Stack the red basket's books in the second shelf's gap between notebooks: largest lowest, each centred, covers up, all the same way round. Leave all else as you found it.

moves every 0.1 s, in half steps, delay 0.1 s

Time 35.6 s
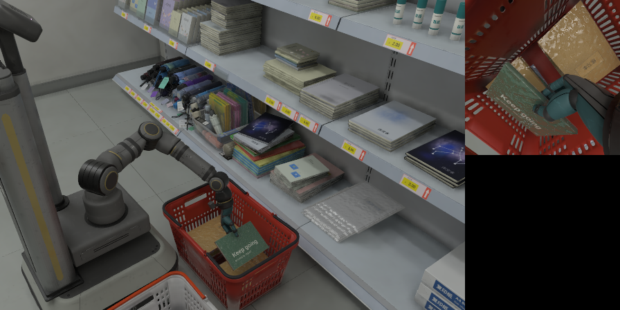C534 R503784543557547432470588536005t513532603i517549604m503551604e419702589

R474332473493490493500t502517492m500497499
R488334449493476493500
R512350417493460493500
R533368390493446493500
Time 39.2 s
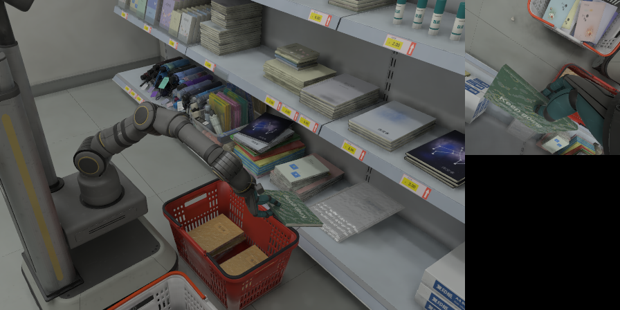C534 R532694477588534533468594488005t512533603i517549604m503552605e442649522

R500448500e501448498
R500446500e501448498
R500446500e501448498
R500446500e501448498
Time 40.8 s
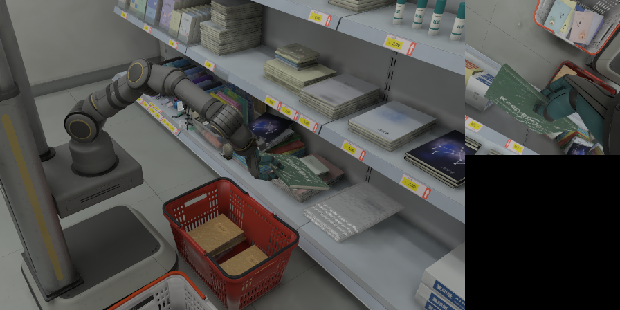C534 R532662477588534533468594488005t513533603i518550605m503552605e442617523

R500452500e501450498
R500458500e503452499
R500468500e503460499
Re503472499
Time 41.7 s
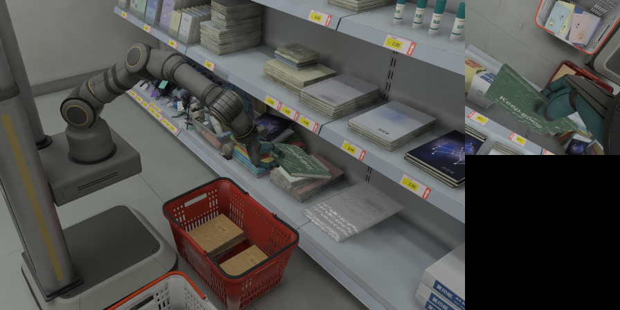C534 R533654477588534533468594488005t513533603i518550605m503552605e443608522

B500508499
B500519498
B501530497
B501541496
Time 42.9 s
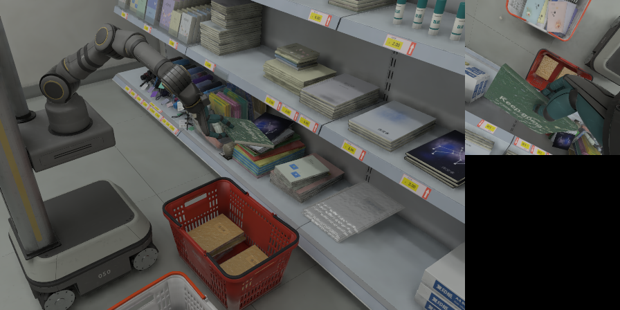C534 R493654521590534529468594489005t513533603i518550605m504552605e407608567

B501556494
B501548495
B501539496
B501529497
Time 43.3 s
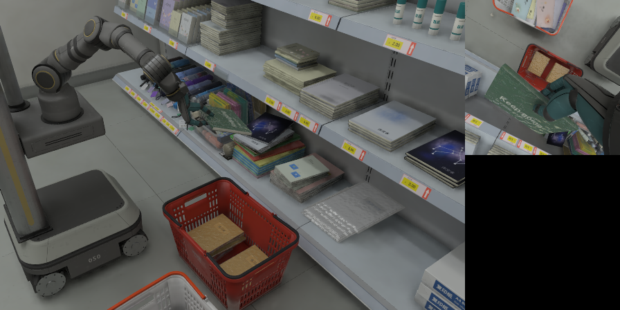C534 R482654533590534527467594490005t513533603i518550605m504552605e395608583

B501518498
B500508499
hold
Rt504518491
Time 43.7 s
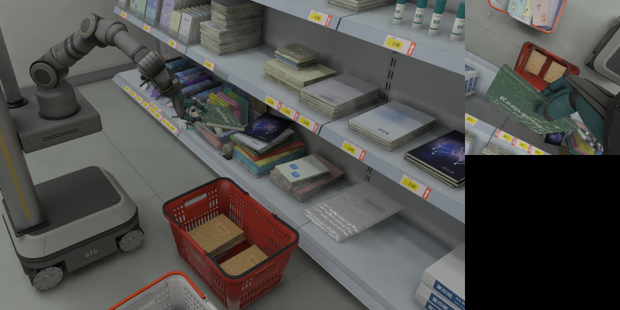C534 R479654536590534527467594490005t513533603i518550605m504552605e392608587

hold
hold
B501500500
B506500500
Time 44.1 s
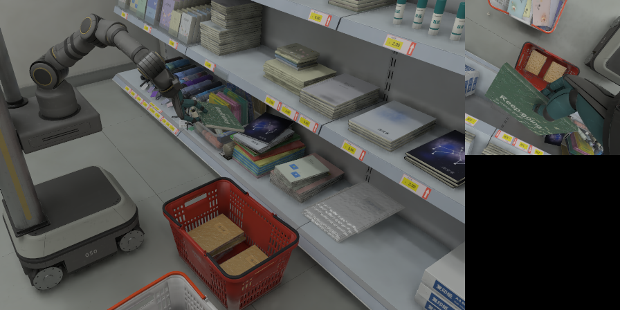C534 R479654536590534527467594490005t514533603i518550605m504551605e393608587

B515501500
B526502500
B536502500
B546502500
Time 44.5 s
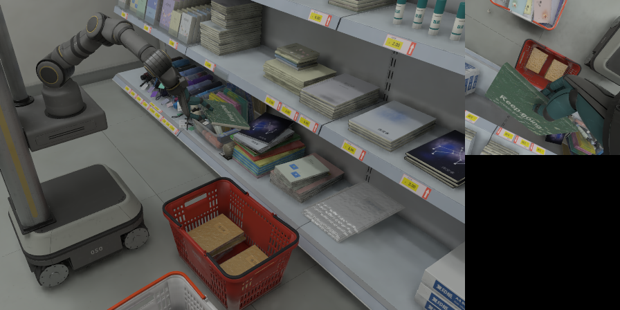C534 R487654542590534527467594490005t514533603i518550605m504551605e400608593

B553502500
B560503501
B564504501
B568504500
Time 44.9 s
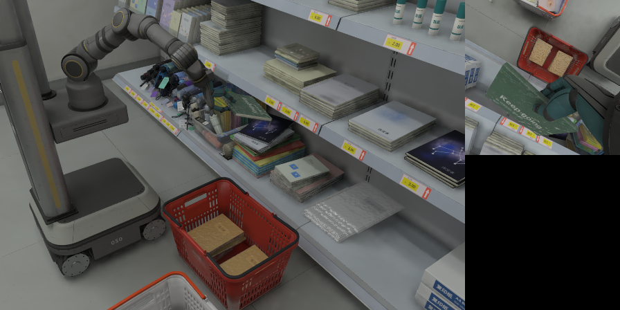C534 R509654560590534527467594490005t514533603i518550605m504551605e419608609

B570503500
B570503500
B569504501
B565504500
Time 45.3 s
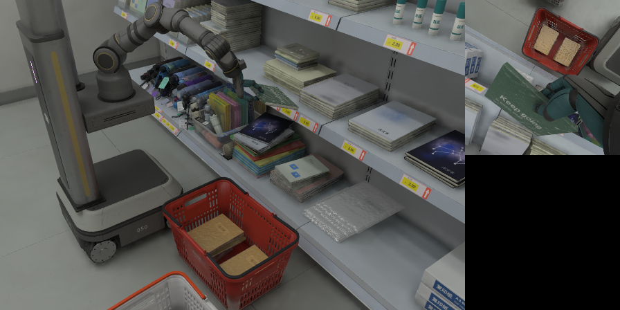C534 R529654576590534527467594490005t514533603i518550605m504551605e442608627

B560503500
B554502500
B547502501
B538502500
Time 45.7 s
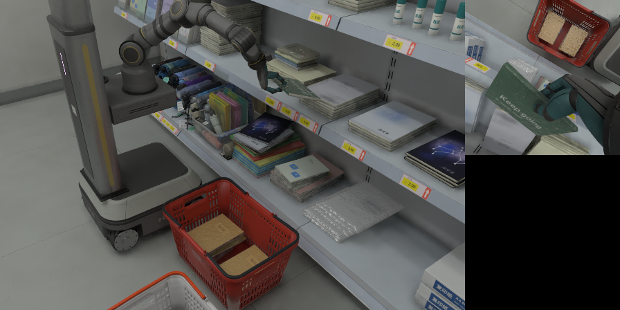C534 R548654591590534527467594490005t514533603i518550605m504551605e461608642

B528502500
B518501500
hold
hold
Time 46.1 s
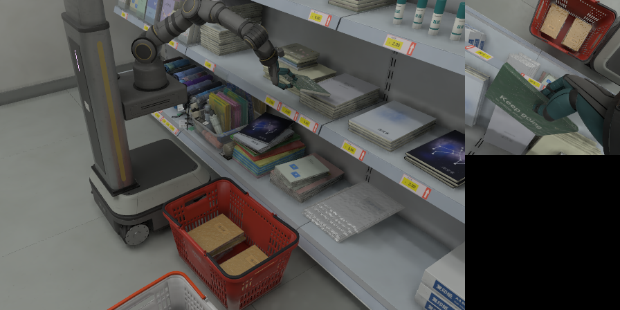C534 R555654596590534527467594490005t514533603i518550605m504551605e467608647

hold
hold
hold
R518508508502502497500
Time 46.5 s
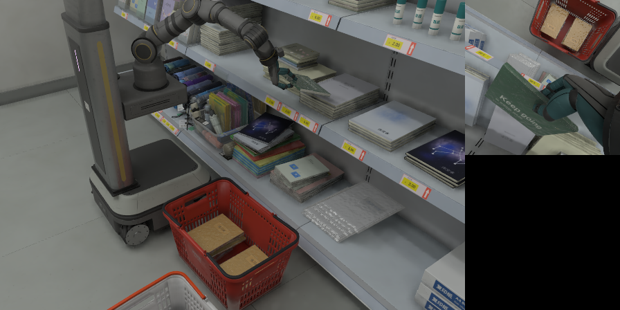C534 R554654596590534527467594490005t514533603i518550605m504551605e467608647

R538516515505502491500
R566530527506504485500
R583538532508504482500
R592544537509504480500
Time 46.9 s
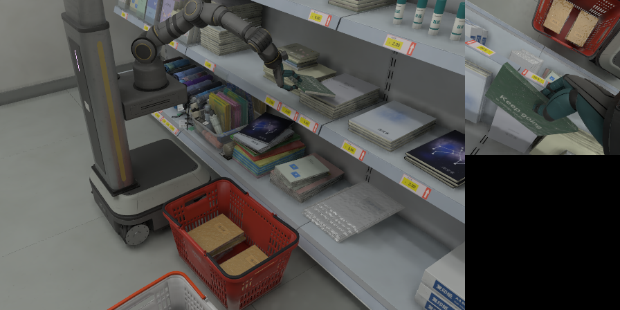C534 R564659600593527527474596493005t514533603i518550605m504551605e470612646

R590548536510504478500
R572554528510504478500
R552558521509504477500
R532558512508502479500
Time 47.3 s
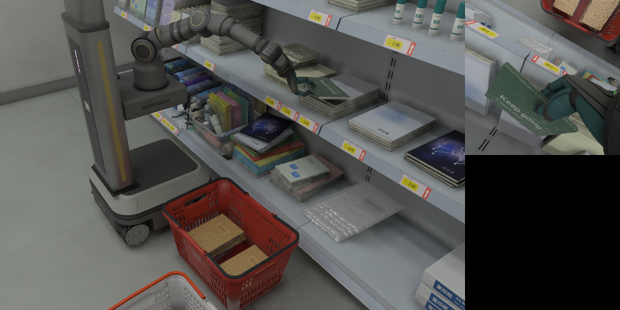C534 R575666604595516526484599499005t514533603i518550605m504551605e474620644

R519554507507502481500
R510544503505500484500
R503534502t502514494i499491497m500497499
R499520502501500494500t500505498i500497499m500499499
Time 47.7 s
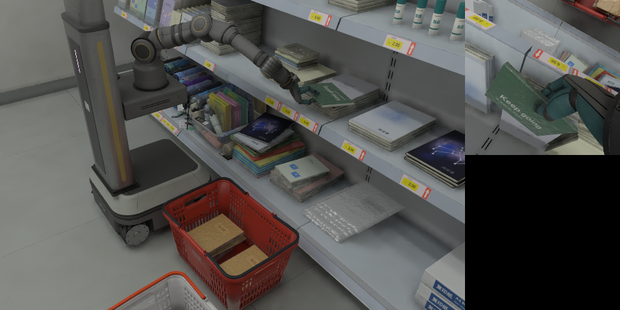C534 R577674605596506526493600502005t514533603i518550605m504552605e475623643

Rt500499500i500501500m500501500
Rt500499500i500501500m500501500
Rt500498500i500501500m500502500
Rt500498500i500502500m500502500
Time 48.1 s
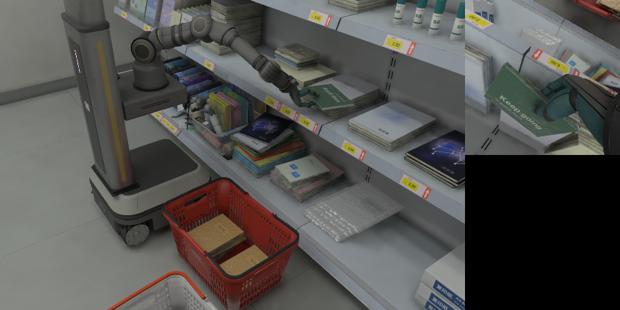C534 R577675605596505526494600502009t514531603i518553605m504554605e475623643

Rt500494501i500504500m500505500
Rt500493501i500505500m500504500
Rt499493501i500503500m500502500
Rm499500500
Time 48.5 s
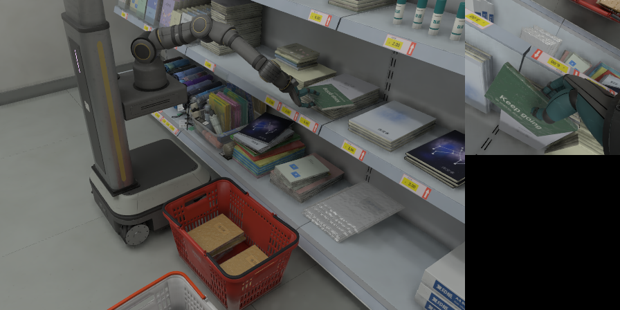C534 R577674605596505526494600502020t513525604i518557605m504557605e475623643

R502500501
Rt500498500
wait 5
R501498503m500501501
Ri499500500
R502498504
hold
hold
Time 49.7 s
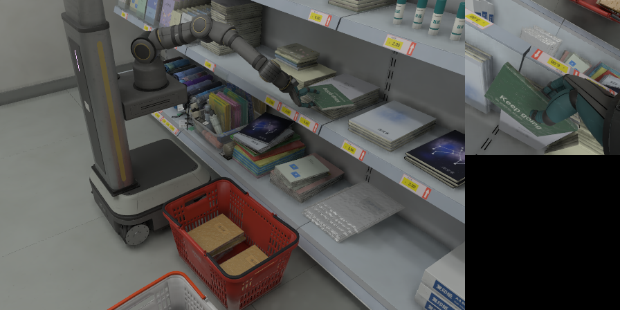C534 R577674605596506526494600502023t513522604i517557605m503557605e475623643

Rt500501500i500498500m500497500
Rt500504500i500496500m500495500
Ri500496500m500495500
Ri500495500m500499500
Rt500503500i500495500m500501499
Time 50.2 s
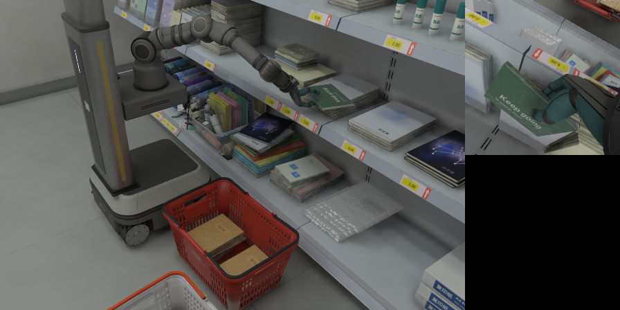C534 R578674605596506526494600502016t513525604i517554605m503553606e475623643

Ri500495500m500501500
Rt500503501i500501500
Rt499503500
Rt499504500
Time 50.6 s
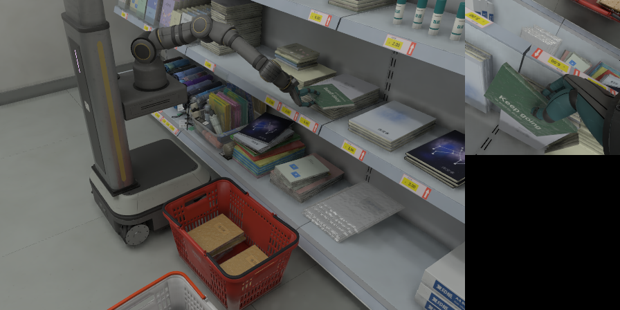C534 R578674605596505526494600502013t513528605i517552606m503554605e475623643

Rt500505500
Rt500504500i500499500
Rt500504500
Rt500504500
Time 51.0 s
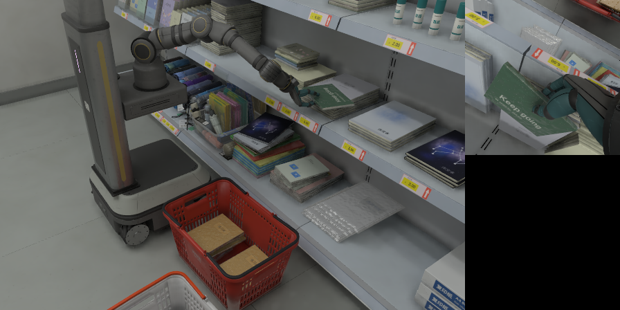C534 R578674605596505526494600502009t513532605i517554606m503554605e475623643

Rt500502500i500497500m500499500
Rt501507497i500492498m500496499
Rt502515493i500487495m500493497
Rt502520490i499485494m500492497
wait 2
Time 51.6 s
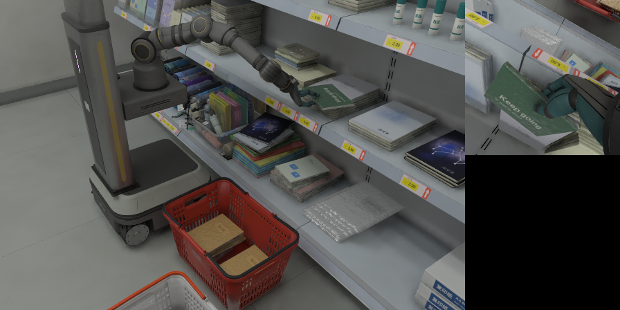C534 R578674605596506526494600502005t512535604i517551605m504552605e475623643

Rm501493497
hold
R498498499
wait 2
R497492501
R496484500
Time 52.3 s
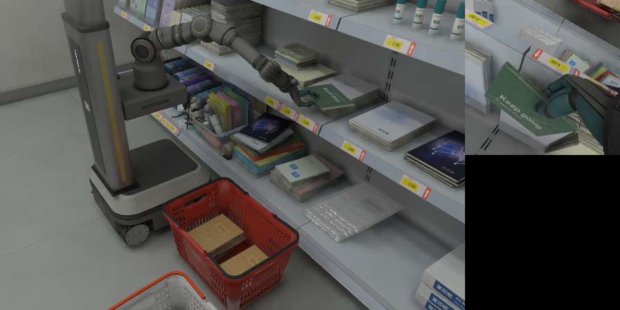C534 R577674605596506526494600502005t512535604i517551605m504552605e475623643

R494478499
R494478499
R496484500
hold
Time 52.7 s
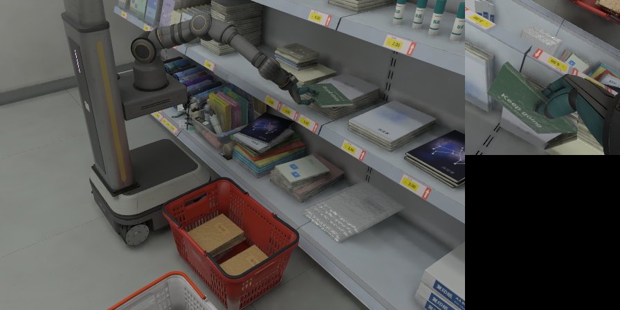C534 R576671605596506526494600502005t512534604i517551605m504552605e474621643

R500494500
hold
R500496500501500498500
R500498500
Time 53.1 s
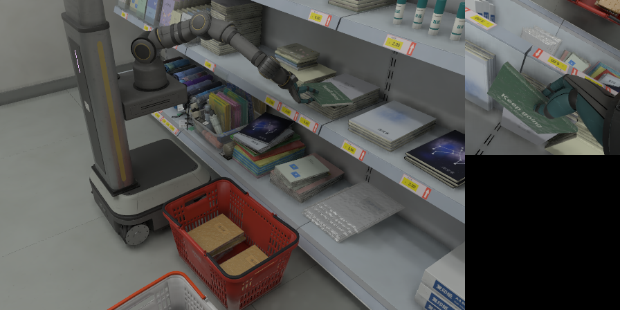C534 R576671605596505526494600502005t512534604i517551605m504552605e474621643

hold
R500496500500500500500
R496480500497500505500
R491468499496500507500
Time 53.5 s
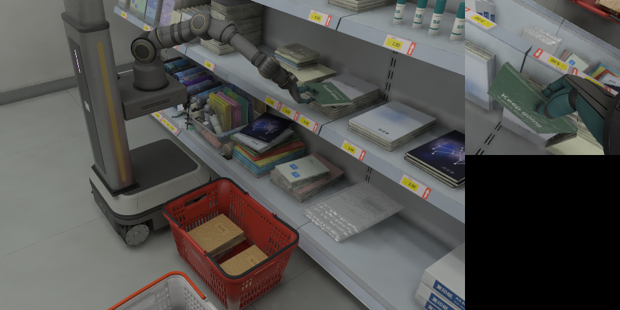C534 R576670605596506526493600502005t512534604i517551605m504552605e474621643

R493478500496500502500
R497502501499500497500
R502524501501500491500
R503534502503500488500
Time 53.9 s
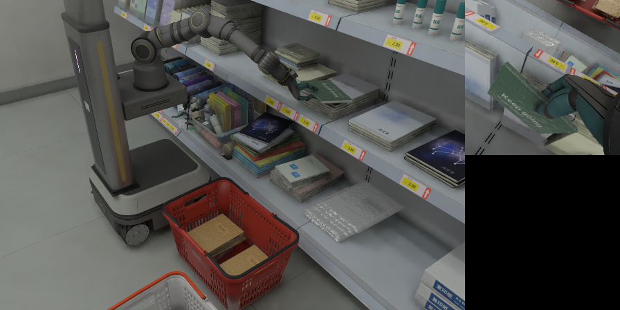C534 R576670605596505526494600501005t512534604i517551605m504552605e474619644

R503532502503500488500
R502528501t502515494i500489496m500495498
R500518500503500495500t501505498i500496499m500498499
Rt500499500i500501500m500501500
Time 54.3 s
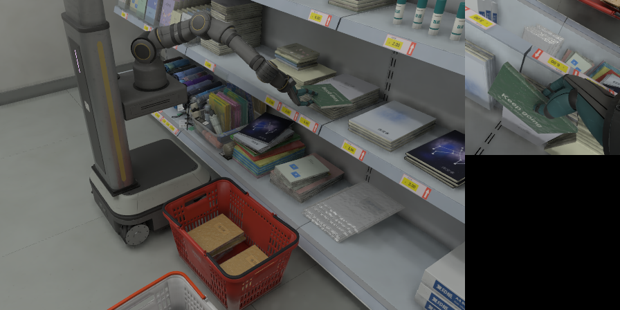C534 R576674605596501526498600502006t513534604i517551605m504552605e474621643

R500502500501500498500t500499500
Rt500499500i500502500m500502500
Rt500498500i500502500m500502500
Rt500493500i500505500m500506500
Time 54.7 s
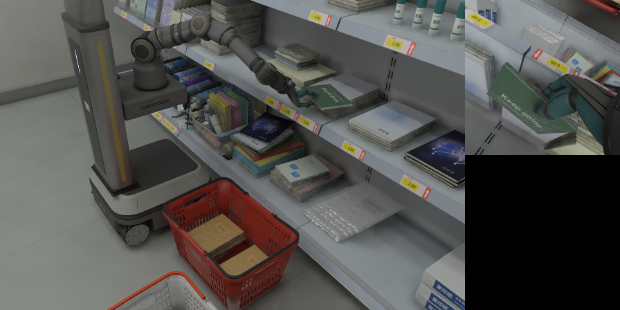C534 R576674605596500526499600503010t512532604i517554606m504555605e474621643

Rt500491500i500506499m500507500
Rt500492500i500504500m500504500
Ri501500500m500499500
Rm500497500
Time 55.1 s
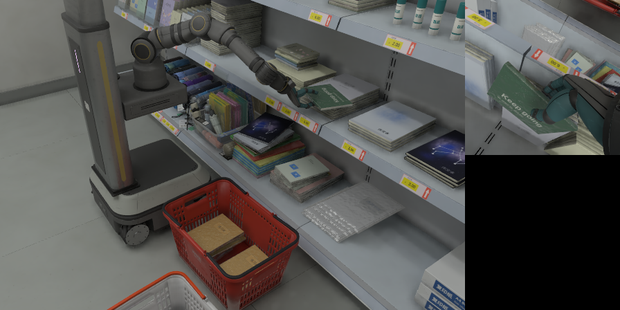C534 R576674605596500526499600503024t512523604i517559605m504560605e474621643

Ri500498500m500497500
Ri500499500
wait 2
R480500495t500496500i500503500m500503500
R460498489
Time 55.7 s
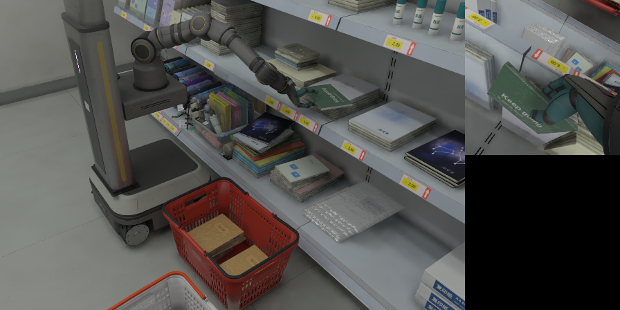C534 R576674605596500526499600503023t512522604i518558605m504557605e474621643

R443486483497500505500
R439472478495498513500
R445448479491496527500
R453428477488494537500
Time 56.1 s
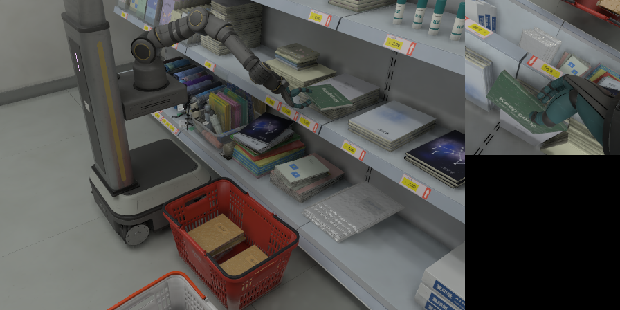C534 R567671601596506527494600500029t512519604i518560605m504560605e471614644

R459412476486494545500
R461406475482496547500
R465410477483496546500
R469420482485496542500
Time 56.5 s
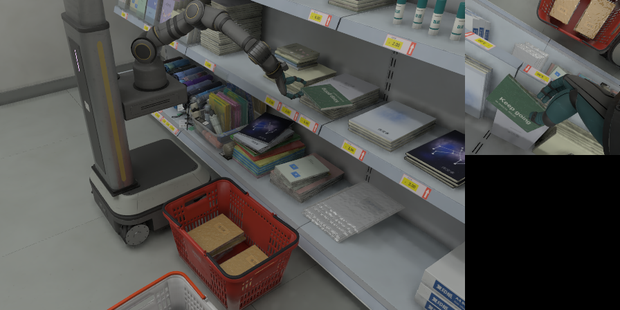C534 R560658598591531528470595491029t512518604i518560605m504560605e469611645

R478446487490498529500
hold
hold
R500496500499500502500
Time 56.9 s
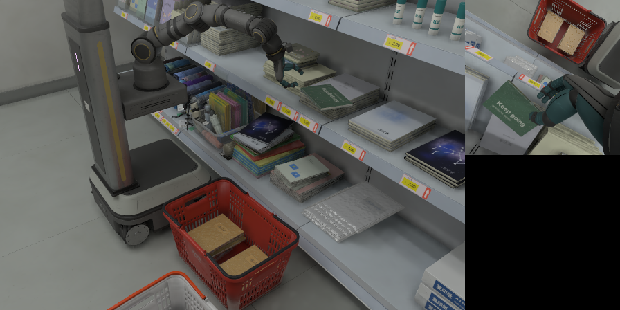C534 R557651596586544527458590487029t512518604i518560605m504560605e470613642

hold
hold
hold
hold
B495500500
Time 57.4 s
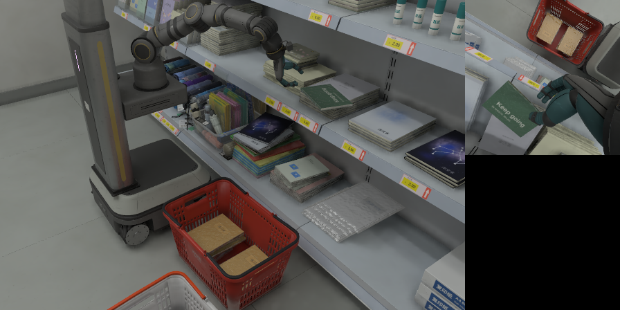C534 R557651596586544527458590487029t512518604i518560605m504560605e470613642

B486499501
B475497503
B465496504
B456495504
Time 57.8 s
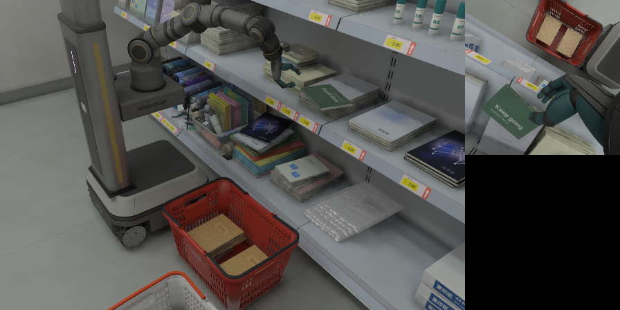C534 R551651591585544528458590486029t512518604i518560605m504560605e463613637

B448495504
B442494505
B437494506
B433493506
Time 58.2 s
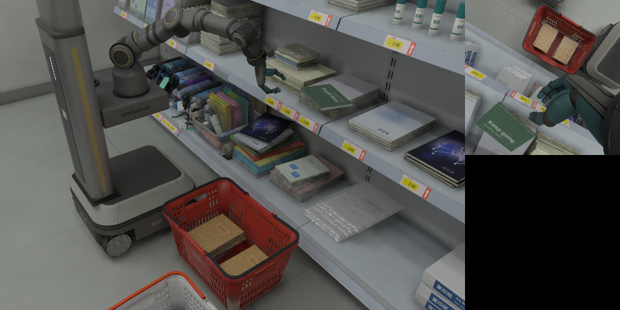C534 R536651579585544529458590486029t512518604i518560605m504560605e445613622

B431493506
B430493506
B431493506
B434493506
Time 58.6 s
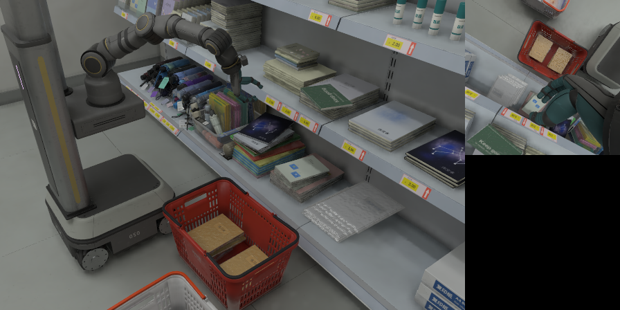C534 R515651562585544530459590485029t512518604i518560605m504560605e423613603

B439494506
B444494505
B451495505
B459496504
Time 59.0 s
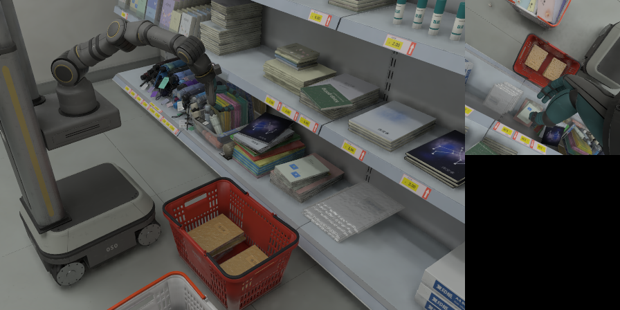C534 R496651545584544532459590484029t512518604i518560605m504560605e406613587

B469497503
B479498502
B489499501
hold
